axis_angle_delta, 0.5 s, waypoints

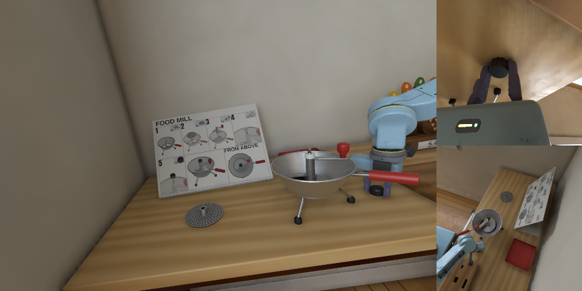R 434 133 16, 1 1 -100, -82 -57 -1, 32. Camera -30 531 338, 96 3 -26, -2 -99 -17

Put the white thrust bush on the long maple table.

position: -0.1 -0.1 0.1; gripper: 4.4
